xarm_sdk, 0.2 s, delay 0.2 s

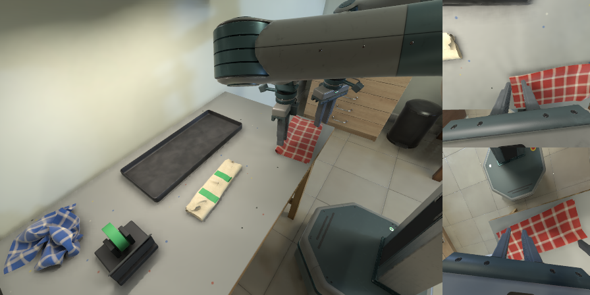R 390 -59 848, 0 -7 -100, 44 90 -6, 30. L 473 123 839, -9 0 -100, 13 -99 -1, 29. Base. Camera 252 743 1378, 48 -56 -67, -79 -62 -5
right.set_servo_cartesian([390.0, -59.2, 847.5, -176.4, 2.0, 153.9])
right.set_gripper_position(197)
left.set_servo_cartesian([472.7, 123.2, 838.8, -179.2, 4.8, 7.4])
left.set_gripper_position(192)
base.move(0.0, 0.0, 0.0)

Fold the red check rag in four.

right.set_servo_cartesian([378.4, 27.2, 843.7, -179.6, 4.6, 171.3])
right.set_gripper_position(190)
left.set_servo_cartesian([472.2, 124.1, 831.5, -179.2, 4.8, 7.4])
base.move(0.0, -0.1, 0.0)
